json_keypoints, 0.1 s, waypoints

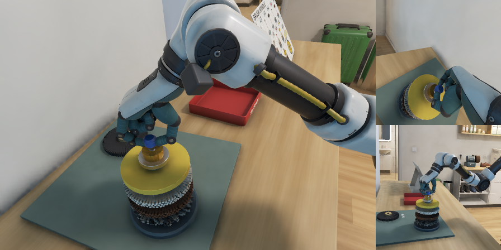R 572 -357 969, 0 0 -100, 100 0 0, 6, tips 19 31 106, 18 61 109, 6 45 63, -10 42 56, -22 42 51. Base. Camera 484 -57 1250, 6 -78 -62, -100 -2 -6
{"arm": {"points": [572.4, -356.5, 1089.3, 559.2, -356.6, 969.3, 585.5, -356.7, 969.3], "thumb": [18.5, 31.3, 106.2], "index": [17.8, 60.6, 108.7], "middle": [6.3, 44.6, 62.9], "ring": [-10.0, 42.1, 55.9], "little": [-21.8, 41.9, 51.3]}, "base": [0.0, 0.0, 0.000]}

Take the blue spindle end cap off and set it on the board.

{"arm": {"points": [571.9, -356.3, 1089.6, 561.7, -356.2, 969.6, 581.7, -356.2, 969.6], "thumb": [18.5, 38.4, 102.7], "index": [20.1, 50.5, 103.5], "middle": [6.3, 44.6, 62.8], "ring": [-10.0, 43.7, 55.3], "little": [-21.0, 40.6, 52.5]}, "base": [-0.2, 0.3, 0.000]}
